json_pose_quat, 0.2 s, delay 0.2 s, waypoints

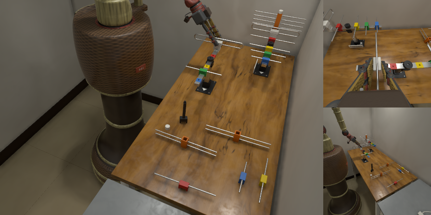R 343 386 211, 59 23 -78, 36 -93 0, 25. Base. Camera 1010 -637 851, -53 51 -68, 69 72 0
{"arm": {"position": [0.343, 0.386, 0.211], "rotation": [0.061, -0.926, -0.174, -0.329], "gripper": 0.025}, "base": [0.000, 0.000, 0.000]}

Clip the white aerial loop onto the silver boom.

{"arm": {"position": [0.344, 0.385, 0.201], "rotation": [0.064, -0.927, -0.171, -0.328], "gripper": 0.014}, "base": [0.000, 0.001, 0.000]}
